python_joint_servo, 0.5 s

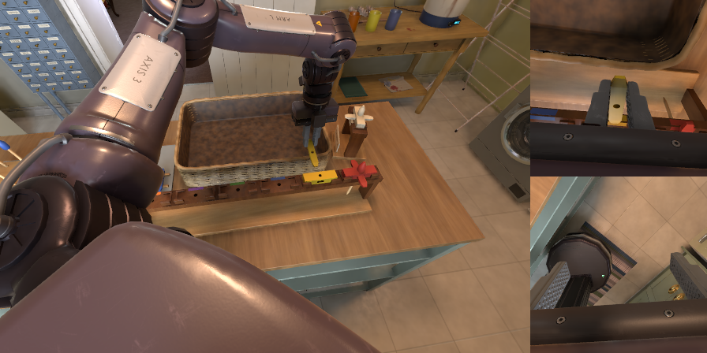R joints 141 50 -142 94 -79 29 123, 496 -364 1175, 0 0 -100, 0 -100 0, 110. L joints 106 29 -122 69 -73 29 -5, 578 222 1052, -10 -10 -99, 72 -70 0, 17. Torso joints 839. Base. Head 36 54. Camera 119 44 1543, 47 35 -81, 59 -80 0
right.servo_j([2.459, 0.880, -2.472, 1.647, -1.384, 0.502, 2.140])
right.gripper.move(0.110)
left.servo_j([1.846, 0.506, -2.126, 1.205, -1.272, 0.515, -0.087])
left.gripper.move(0.017)
torso.move(0.839)
base.move(0.000, 0.000, 0.000)
head.move(0.635, 0.946)

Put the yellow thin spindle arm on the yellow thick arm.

right.servo_j([2.459, 0.879, -2.473, 1.645, -1.383, 0.503, 2.138])
left.servo_j([1.845, 0.512, -2.103, 1.253, -1.274, 0.496, -0.056])
left.gripper.move(0.000)
